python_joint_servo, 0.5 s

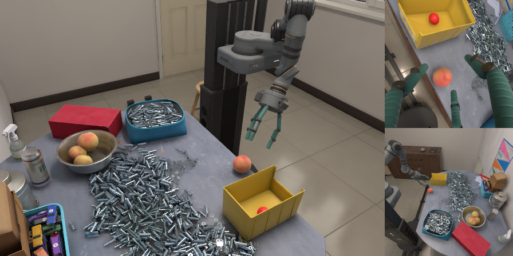R joints -35 75 50 136 41 -53 109, 448 -247 164, 22 -60 -77, 26 -72 64, 96. Torso joints 842. Base. Camera 1123 -943 866, -71 42 -57, 51 86 1
arm.servo_j([-0.618, 1.307, 0.875, 2.380, 0.711, -0.927, 1.900])
arm.gripper.move(0.096)
torso.move(0.842)
base.move(0.000, 0.000, 0.000)

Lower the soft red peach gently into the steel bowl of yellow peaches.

arm.servo_j([-0.700, 1.485, 1.180, 2.304, 0.648, -1.192, 2.066])
